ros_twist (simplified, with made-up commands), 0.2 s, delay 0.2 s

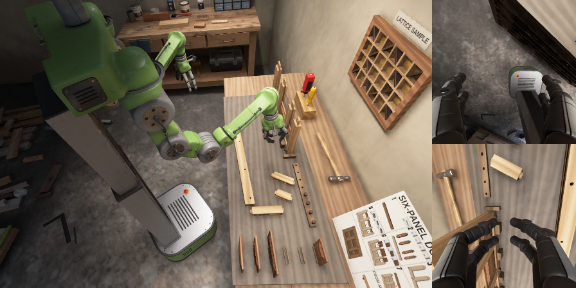R 559 -285 184, 22 -15 -96, -78 56 -27, 21, tips 19 -19 147, 18 18 147, -18 19 147, -18 -19 147. L 425 316 230, 0 0 -100, 0 -100 0, 126, tips 18 74 147, 18 -74 147, -18 -74 147, -18 74 147. Base. Camera -9 -691 989, 31 54 -78, 81 -58 -8

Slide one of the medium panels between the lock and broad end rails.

right_twist: {linear: {x: -0.216, y: -0.173, z: -0.026}, angular: {x: 0.07, y: 0.11, z: 0.01}}
right_gripper: {position: 0.021}
right_thumb: {thumb_x: 0.000, thumb_y: 0.000, thumb_z: 0.000}
right_index: {index_x: 0.000, index_y: 0.000, index_z: 0.000}
right_middle: {middle_x: 0.000, middle_y: 0.000, middle_z: 0.000}
right_ring: {ring_x: 0.000, ring_y: 0.000, ring_z: 0.000}
left_twist: {linear: {x: 0.001, y: -0.002, z: 0.000}, angular: {x: 0.00, y: 0.00, z: 0.00}}
left_gripper: {position: 0.126}
left_thumb: {thumb_x: 0.000, thumb_y: 0.000, thumb_z: 0.000}
left_index: {index_x: 0.000, index_y: 0.000, index_z: 0.000}
left_middle: {middle_x: 0.000, middle_y: 0.000, middle_z: 0.000}
left_ring: {ring_x: 0.000, ring_y: 0.000, ring_z: 0.000}
cmd_vel: {linear: {x: 0.000, y: 0.000}, angular: {z: 0.00}}
